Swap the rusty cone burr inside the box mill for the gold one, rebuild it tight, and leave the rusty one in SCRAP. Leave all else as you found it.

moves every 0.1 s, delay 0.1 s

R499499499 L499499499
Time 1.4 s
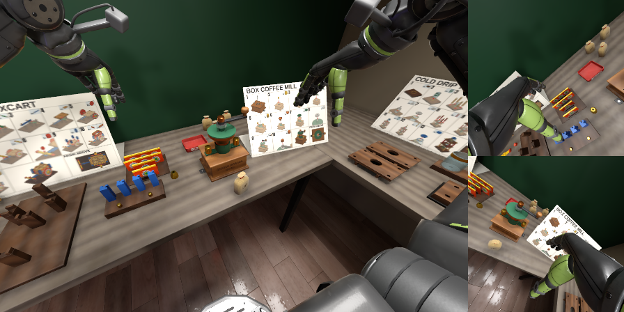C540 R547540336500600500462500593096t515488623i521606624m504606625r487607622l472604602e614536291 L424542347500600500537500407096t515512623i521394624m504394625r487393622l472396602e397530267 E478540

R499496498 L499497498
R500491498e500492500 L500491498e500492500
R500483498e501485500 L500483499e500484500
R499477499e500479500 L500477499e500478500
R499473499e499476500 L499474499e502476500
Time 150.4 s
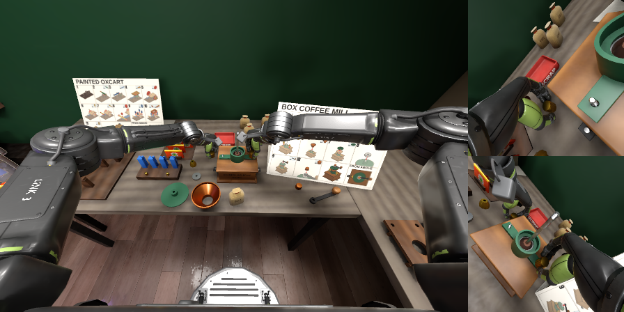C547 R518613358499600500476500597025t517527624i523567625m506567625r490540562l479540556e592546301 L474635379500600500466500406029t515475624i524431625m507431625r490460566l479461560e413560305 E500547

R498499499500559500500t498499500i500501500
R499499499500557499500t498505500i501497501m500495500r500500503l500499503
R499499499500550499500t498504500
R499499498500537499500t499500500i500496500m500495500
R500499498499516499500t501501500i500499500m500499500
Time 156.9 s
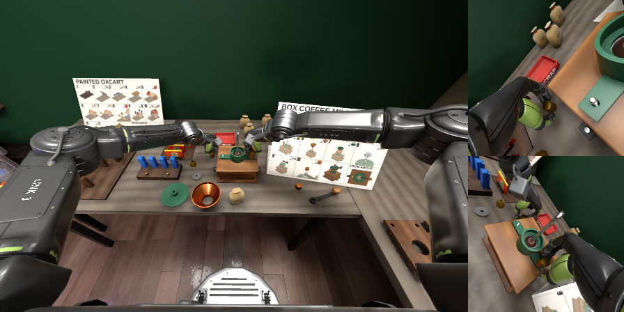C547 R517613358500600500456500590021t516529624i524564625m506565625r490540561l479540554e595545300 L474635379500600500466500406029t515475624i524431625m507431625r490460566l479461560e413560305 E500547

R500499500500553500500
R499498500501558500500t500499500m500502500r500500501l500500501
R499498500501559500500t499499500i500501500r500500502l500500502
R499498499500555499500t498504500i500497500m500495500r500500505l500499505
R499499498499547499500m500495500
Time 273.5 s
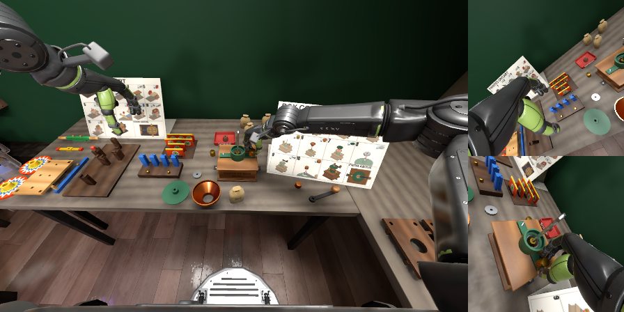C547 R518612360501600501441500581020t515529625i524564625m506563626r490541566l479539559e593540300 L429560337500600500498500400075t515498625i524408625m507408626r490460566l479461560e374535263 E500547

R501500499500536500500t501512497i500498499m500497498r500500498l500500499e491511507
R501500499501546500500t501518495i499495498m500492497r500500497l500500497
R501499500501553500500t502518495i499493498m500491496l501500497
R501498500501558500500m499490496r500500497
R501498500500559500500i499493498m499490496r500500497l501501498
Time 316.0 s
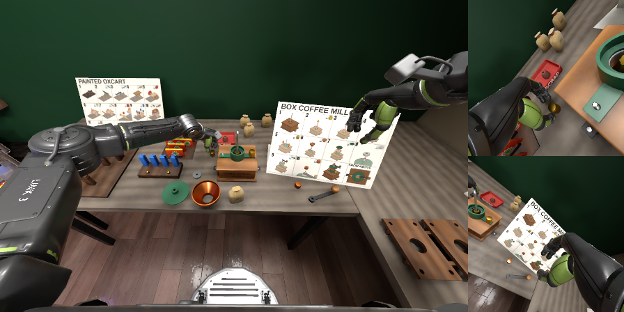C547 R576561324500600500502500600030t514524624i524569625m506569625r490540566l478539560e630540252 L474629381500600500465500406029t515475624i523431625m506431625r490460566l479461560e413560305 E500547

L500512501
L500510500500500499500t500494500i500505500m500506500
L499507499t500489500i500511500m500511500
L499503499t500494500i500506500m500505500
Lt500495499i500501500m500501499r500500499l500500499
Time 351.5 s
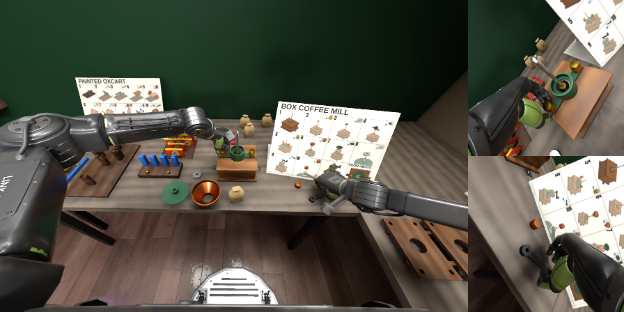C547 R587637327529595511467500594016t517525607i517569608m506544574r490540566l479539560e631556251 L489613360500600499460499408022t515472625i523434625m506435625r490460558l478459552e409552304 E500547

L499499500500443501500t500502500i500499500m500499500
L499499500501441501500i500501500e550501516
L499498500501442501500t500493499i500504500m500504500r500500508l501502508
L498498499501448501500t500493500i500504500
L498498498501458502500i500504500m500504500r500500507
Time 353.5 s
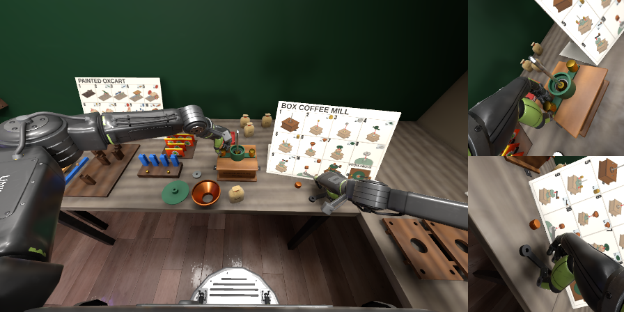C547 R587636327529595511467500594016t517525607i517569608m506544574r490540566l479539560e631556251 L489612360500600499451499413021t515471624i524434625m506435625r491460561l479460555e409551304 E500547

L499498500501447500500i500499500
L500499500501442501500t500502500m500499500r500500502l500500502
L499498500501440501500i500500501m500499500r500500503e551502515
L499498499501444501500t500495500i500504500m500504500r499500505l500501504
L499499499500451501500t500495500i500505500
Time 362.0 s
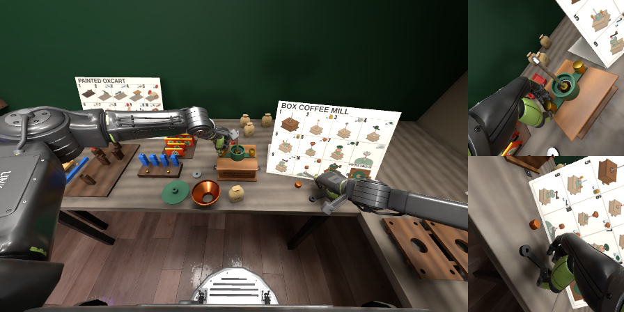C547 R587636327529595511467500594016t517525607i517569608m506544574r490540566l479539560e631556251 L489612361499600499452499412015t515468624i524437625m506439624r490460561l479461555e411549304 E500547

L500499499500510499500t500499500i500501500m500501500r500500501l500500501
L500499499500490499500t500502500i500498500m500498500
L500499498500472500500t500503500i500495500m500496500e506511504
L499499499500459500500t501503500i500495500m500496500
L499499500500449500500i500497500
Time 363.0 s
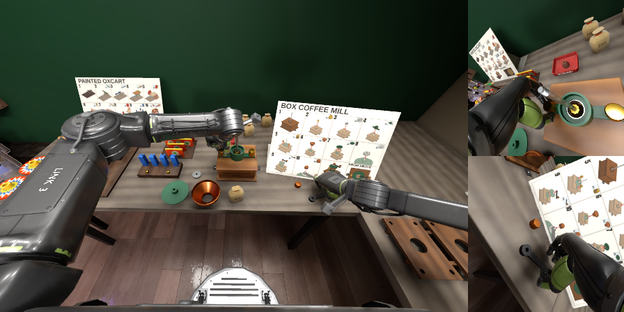C547 R586636327529595511467500594016t517525607i517569608m506544574r490540566l479539560e631556251 L488613361501600499559499419022t515471624i524434625m506435625r490460565l479461558e429554311 E500547

L498499499500477501500t500499500
L499499499500492501500t501491498i499503499m500503498r500500499
Lt502484495i499506498m500507497r500500497l500500497
Lt503479493i498508497m500509496l501500497
Li498509497r500500497
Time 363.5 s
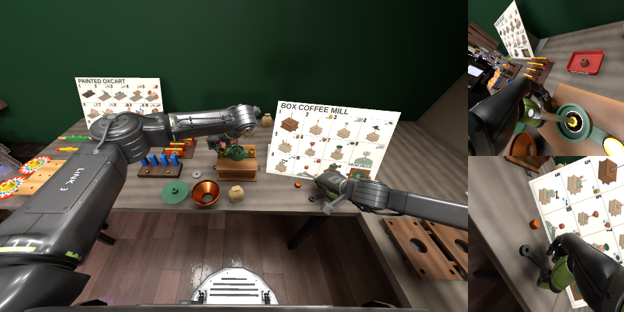C547 R586636327529595511467500594016t517525607i517569608m506544574r490540566l479539560e631556251 L488613360500600499580500440016t514469624i524437625m506439625r490460564l478461558e439556312 E500547

L498498500t503480493i498510497r500500497l501499498
Lt503485496i499507498m500506498l501499498
L499498500500504500500r500500497l500500498
L499498501500511500500t503483495i499508498m500507498r500500497l500500498
L499498501500526499500t503481494i499509498m499508497l500500498e477493498
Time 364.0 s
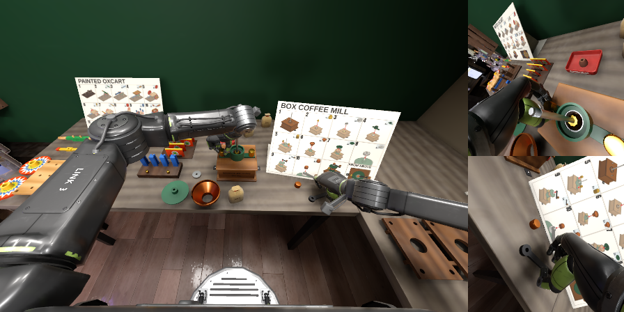C547 R586636327529595511467500594016t517525607i517569608m506544574r490540566l479539560e631556251 L488613360499600499577500436016t515469624i524437625m506439625r490460560l479460554e439556312 E500547

L499498501500542499500t503479493r500499497l500499498
L499498500500553499500i499509497l500499498
L499498500500557499500t503480493e452495487
L500499500500557499500
Re500501500 L500498499500555499500m500505497r499499499l500499499e464496486
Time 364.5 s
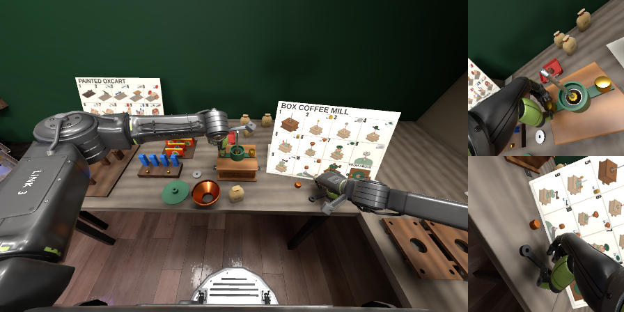C547 R586636327529595511467500594016t517525607i517569608m506544574r490540566l479539560e631556251 L488613361499600499502499400015t516469625i524437625m505441625r490459557l478459551e420553309 E500547

L500498499501550499500e474493488
L501498499501543498500t497482494m501504498
L501498499500525498500t497492498i499504499m501502500
L502498499500505499500t498501500i500499500m500499500r501501501l500501501
L502498498500484500500t497503500i500498500m500496500e505502503
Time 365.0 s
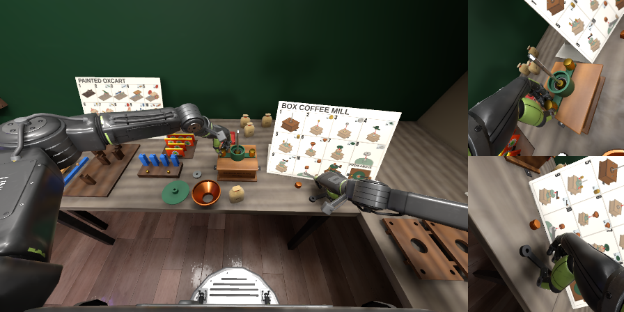C547 R587636327529595511467500594016t517525607i517569608m506544574r490540566l479539560e632557251 L488613361500600499438499422014t522468624i524436625m505442624r490458556l478458551e408552303 E500547

L500499499500502500500t497504500i500496500m500494500e500500499
Lt497506500i500494500m500491501r500501502l500500501
Lt496505500i500497500m501492501r500501506l500500501
Lm501496501l501502505
Lt498501500i499501500m501499500l501501503
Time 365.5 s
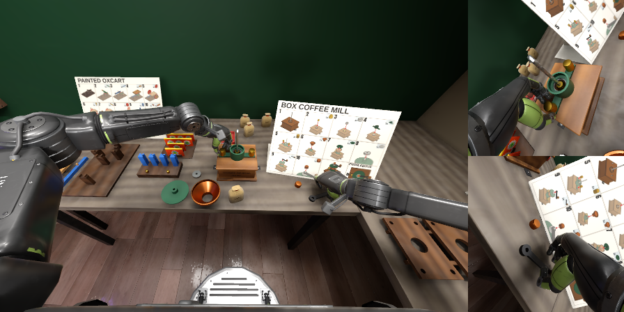C547 R587636327529595511467499594016t517525607i517569608m506544574r490540566l479539560e631556251 L488612361500600499437499422030t516476625i524430625m505431625r491460561l478459553e408551303 E500547

Lt499499500r500500502
Lr500500502l500500502
L499499498500493500500
L499500497501478500500r499500502
L500499498501467500500l500500502
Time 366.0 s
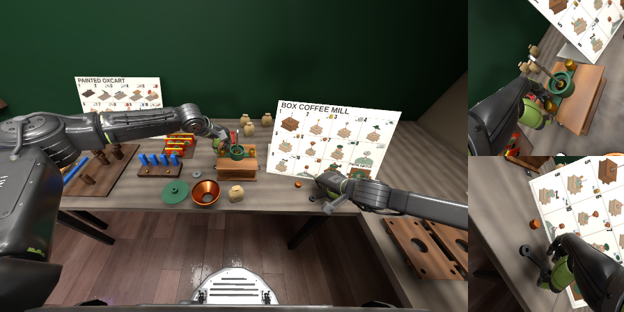C547 R587636327529595511467500594016t517525607i517569608m506544574r490540566l479539560e631556251 L488612361500600499449499414029t515475625i523431625m506431625r490460565l478460557e408551303 E500547

L500498499501464500500
L500498500501464500500
L500499499500464500500l501500501e527499511
L499499499500464500500t500495500i500505500m500505500
L499499499500463500500
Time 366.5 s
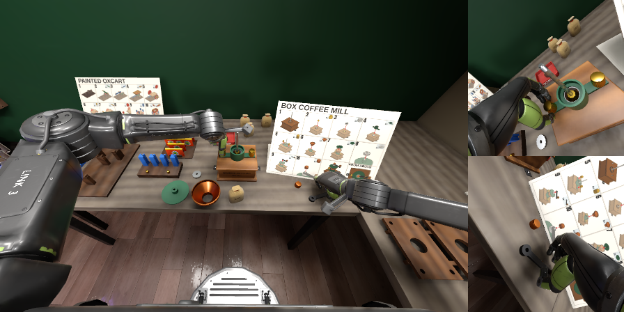C547 R586637327529595511467500594016t517525607i517569608m506544574r490540566l479539560e631557251 L488613361500600500508500400029t515475624i523431625m506431625r490460566l479460559e417552307 E500547

L499500498500470501500t500495500i500505500m500505500e529501508
L500499499500485501500t500500499i500505500m500505500
L499499499t501493498i500503499m500502499
Lt502485496i499506498m500505498r500500497l500500498
Lt502478493i499509496m500507496
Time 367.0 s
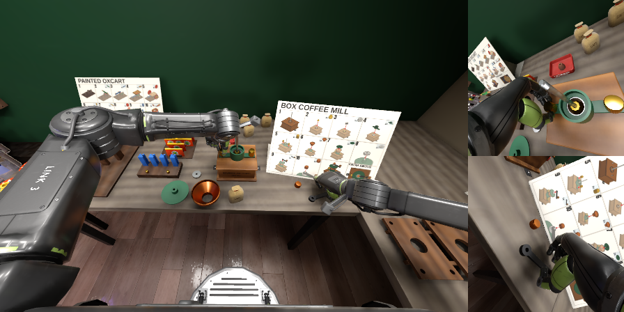C547 R586636327529595511467500594016t517525607i517569608m506544574r490540566l479539560e631557251 L488612361500600500541500409018t515471624i524437626m506438625r490460566l479460559e426551310 E500547

Ll501500497
L499499500500501500500t502479493i498511496m499507497r500500497
L499499500500507500500i498511497l501499498
L499498500500514500500r500500497l500500498
L498498500500518500500r500500497l500500498
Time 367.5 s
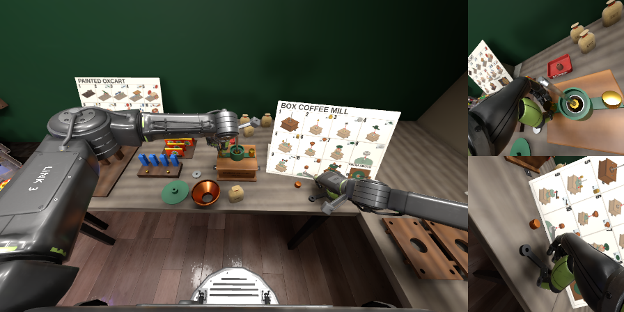C547 R586636327529595511467500594016t517525607i517569608m506544574r490540566l479539560e631557251 L488613361499600500534500406015t515469624i524437625m505439624r490460561l479460555e426551310 E500547

L498499500500519499500
L499499500500519499500t499480493m501506498r500499497l500499498
L499499500500519500500e486496495
L500499500501519500500
L501499500501518500500t494480493m501503498r500499499l500499498
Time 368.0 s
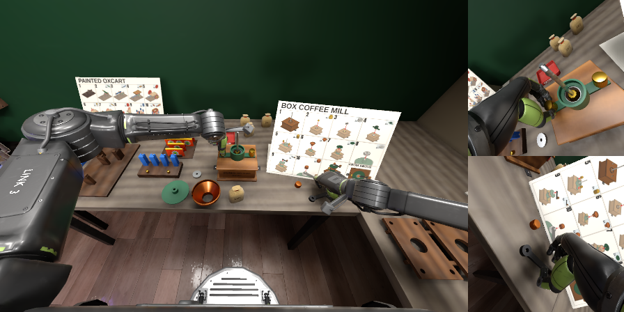C547 R586636327529595511467500594016t517525607i517569608m506544574r490540566l479539560e631557251 L488613361499600500501500400014t521469624i524437625m505442624r490460558l478459552e418551308 E500547

L501499500500514499500
L499499499500500500500t491480493i498512496r500499499
hold
hold
Lt490481493m500504499r500498499
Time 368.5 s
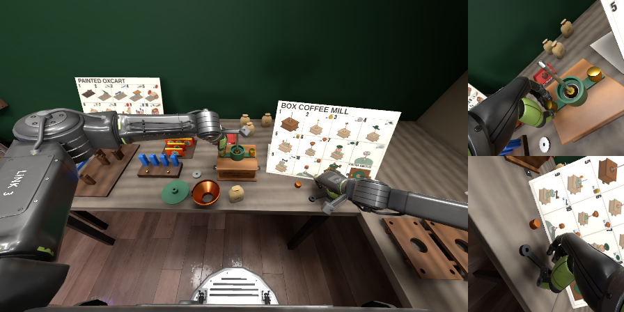C547 R587636327529595511467500594016t517525607i517569608m506544574r490540566l479539560e631557251 L488613361498600500492500400014t520468624i524437625m506441624r490459556l478458551e415551307 E500547

hold
Lt493482494
L499499500t495491497i499506498m500502499r500501500
L499498500t501500500i500499500m500499500
L499494500t500502500i500497500m500497500
L499488499t500501500i500498500m500498500
L498483498498499499500t499500500m500498500
L495483496494497499500t500502500i500497500m500497500
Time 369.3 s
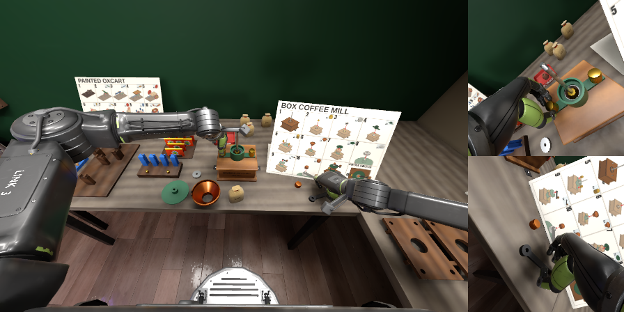C547 R586636327529595511467500594016t517525607i517569608m506544574r490540566l479539560e631556251 L488610361499600500491500400020t521472624i524434625m505439624r490458556l478458551e415550306 E500547

L490488493491494499500t497503500m501495500r500501502l501502502
L485496489488492498500t496503500m501495501r500501506l501502505
L482502487486492498500t496502500r500501505l500501504
L482506486485492498500t497501500i499500500m500498501l499499504e493501497
L482508486485491498500r499499504l500501504e493502497
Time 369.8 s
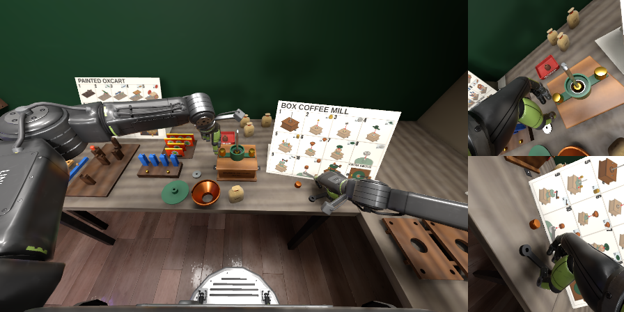C547 R586636327529595511467500594016t517525607i517569608m506544574r490540566l479539560e631557251 L482606356503598482502482402027t517474624i524431625m506433625r490459561l479460555e412548305 E500547

L483509487485491498500m500499500l501501504e493505497
L483511487486492498500e493508497
L484511486486492498500r500500502e492507496
L485512486485491498500e494508497
L486513486485491498500r500501501e496508498
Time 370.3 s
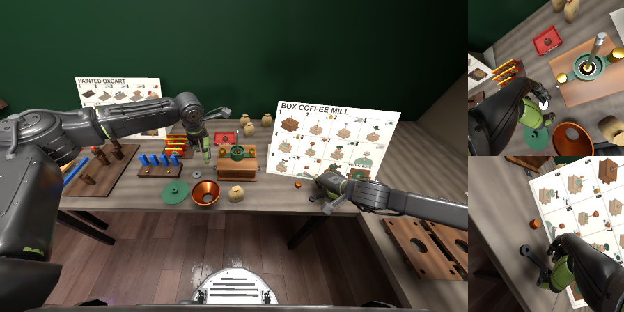C547 R587636327529595511467500594016t517525607i517569608m506544574r490540566l479539560e631557251 L474612348511590457516456412028t515474624i523431625m506432625r490459565l479461559e408550303 E500547

L488515486488493498500e495511498
L490517485491495499500e494511497
L495515486495496499500
L499513488
L501509492
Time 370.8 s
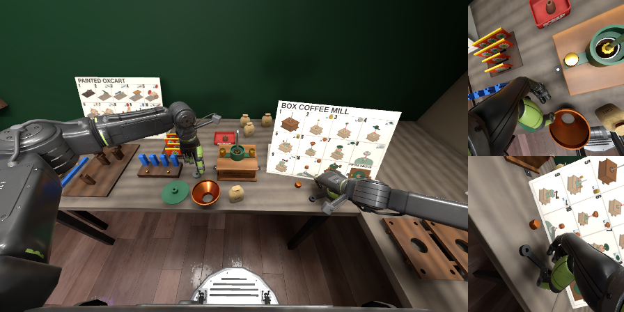C547 R587636327529595511467500594016t517525607i517569608m506544574r490540566l479539560e631557251 L469620340520579442525439425028t515474624i523431625m506432625r490460566l479461559e405555301 E500547

L501503496
hold
hold
L499500498
L500504494
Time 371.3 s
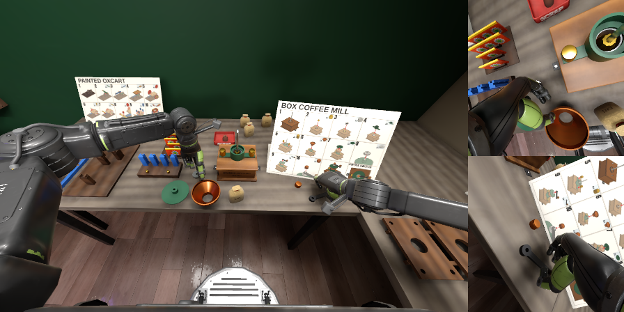C547 R587636327529595511467500594016t517525607i517569608m506544574r490540566l479539560e631557251 L469622338520579442525439425028t515474624i523431625m506432625r490460566l479461559e404557301 E500547

L501508489499500501500
L502511488
L503512488
L503511489
L502510491t500495500i500505500m500505500
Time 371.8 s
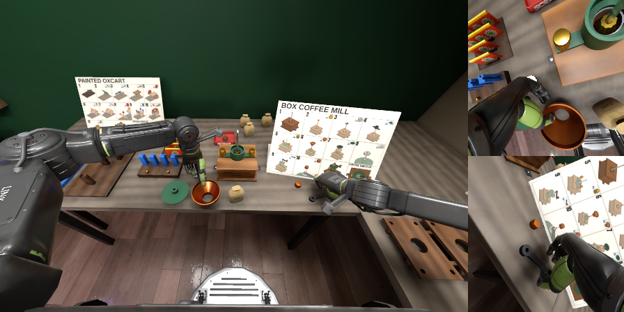C547 R587636327529595511467500594016t517525607i517569608m506544574r490540566l479539560e631557251 L471628333520579441526438426028t515474624i523431625m506432625r490460566l479461559e403559301 E500547

L501506494
L500502497i500505500m500505500
Lt500496500i500505500m500505500
L499500499t499496500i500505500m500505500
Lt499496500i500505500m500505500
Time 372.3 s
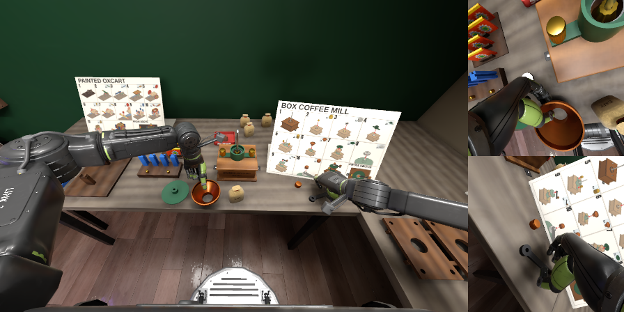C547 R587636327529595511467500594016t517525607i517569608m506544574r490540566l479539560e631557251 L472630331520579441526438426015t516469624i523438626m506439625r490460566l479461559e403560301 E500547

Lt500496500i500506500m500505500
Lt500496500i500506500m500505500
Lt500495500i500506500m500505500
Lt500495500i500505500m500505500
Lt500495500i500501500m500504500
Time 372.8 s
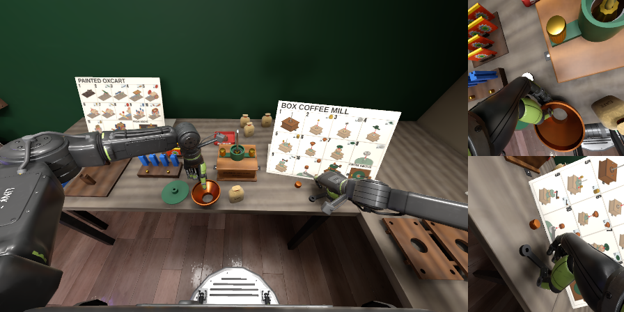C547 R587636327529595511467500594016t517525607i517569608m506544574r490540566l479539560e631557251 L472630331520579441526438426001t515462624i524446626m506446626r490460566l479461559e403561301 E500547

Lt500498500i500502499m500501499
Lt501491496i499506497m500504497r500500499
L499497499t502483493i498511496m499508495r500500497l500500497
L499491499t503478490i497513495m499511494l501500497
L499482500r500500497
L500470501500498500500r500500497l501499498
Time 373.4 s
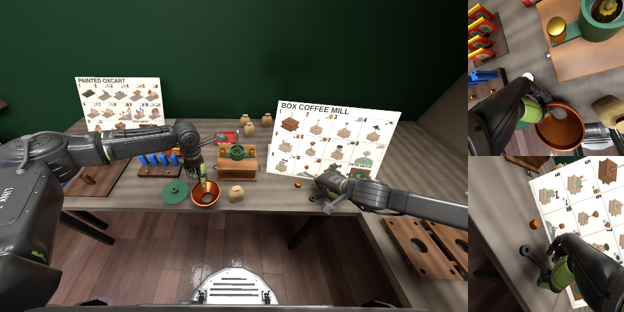C547 R587636327529595511467500594016t517525607i517569608m506544574r490540566l479539560e631557251 L471629331520579441526438426000t515460624i525449625m506448625r490460563l479461557e403560300 E500547

L501460503500494500500t502479491l501500498e500479501
L504452507500492500500r500500497l500500498e505475503
L507449511500491500500r500499497l500500498e508477504
L510450515499491500500e512478505
L512451518499491500500r500499497l500499498e519478508
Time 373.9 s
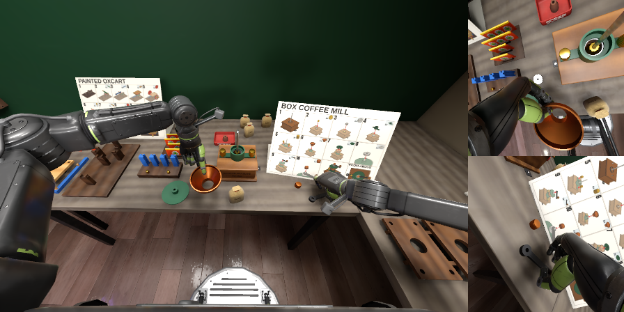C547 R587636327529595511467500594016t517525607i517569608m506544574r490540566l479539560e631557251 L474608334526579444534439429000t515460624i525450625m507448625r490460559l479460554e404550301 E500547

L515453522500491500500e524478509
L517457525500490499500e529479510
L519459528500490499500t503478491r500499499l500499499
L520462530500491500500
L521466532500491500500
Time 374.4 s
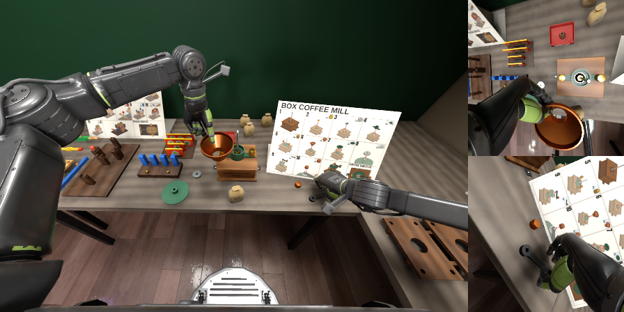C547 R587636327529595511467500594016t517525607i517569608m506544574r490540566l479539560e631557251 L483584348536579450546438436000t515460624i525450625m507448625r490458557l478459552e418538306 E500547

L522471533501491500500
L521481531501493500500
L517492527500496500500
L510506517
L504517508
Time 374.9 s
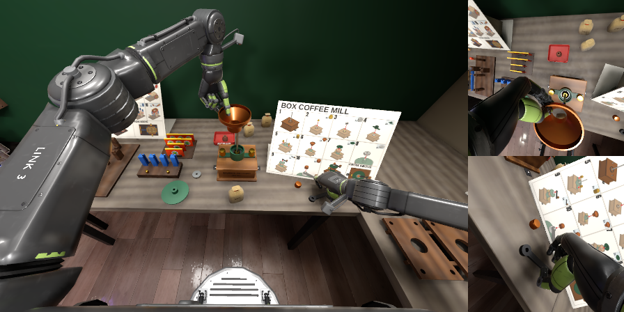C547 R586636327529595511467500594016t517525607i517569608m506544574r490540566l479539560e631556251 L495571365542579454554438443000t516459624i525450625m507448625r490458556l478459551e446533309 E500547

L499524502
L498526499
L498527499
L499527499e493512501
L500527498
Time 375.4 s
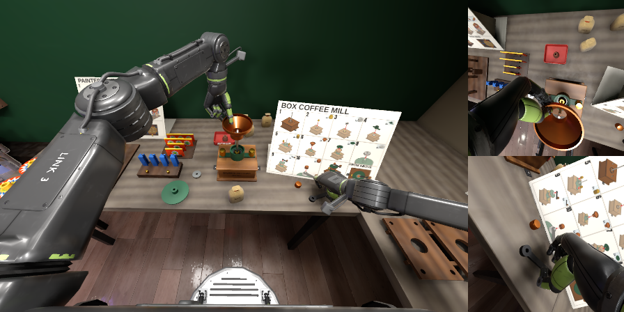C547 R586636327529595511466500594016t517525607i517569608m506544574r490540566l479539560e631556251 L496584367542579455555438443000t516459624i525450625m507448625r490458556l478459551e447540311 E500547

L499526499
L498523499
L498517499
L499509499
L499502498t504478490i495511495r500499499
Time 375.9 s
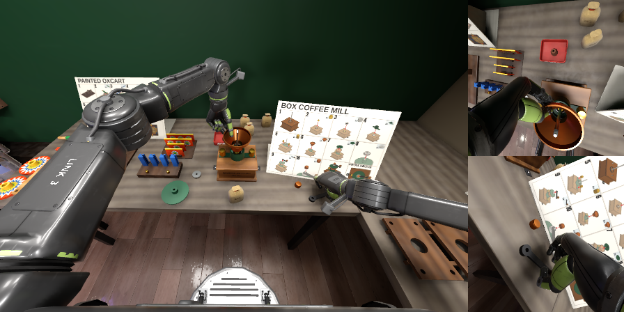C547 R586636327529595511467500594016t517525607i517569608m506544574r490540566l479539560e631556251 L496598367542579455555438443000t516459624i525449625m507448625r490458556l478459551e444546312 E500547

hold
hold
hold
hold
L499499500498500499500
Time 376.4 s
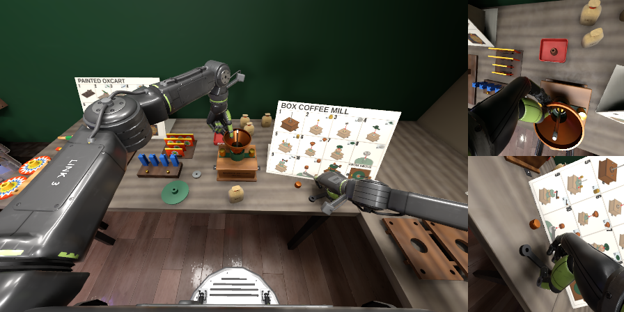C547 R586636327529595511467500594016t517525607i517569608m506544574r490540566l479539560e631557251 L496599367542579455555439443000t516459624i524449626m507448625r490457556l478459551e444547312 E500547

L499501503493500498500
L500503502491500497500
L500504499
L499504498
L498503498
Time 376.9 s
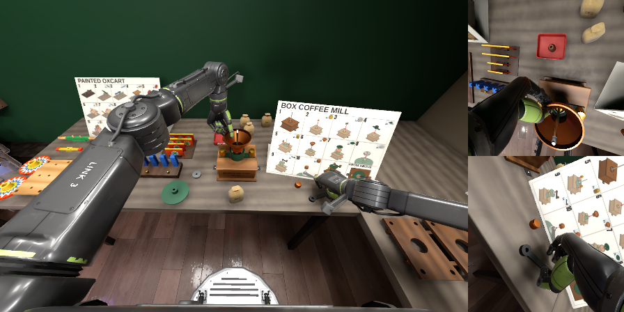C547 R586636327529595511467500594016t517525607i517569608m506544574r490540566l479539560e631556250 L497600368544573448553432449000t516459624i524449626m507448625r490457556l478459551e452549311 E500547

L498503498
L498503498
L499503499
L499504499
L499504498
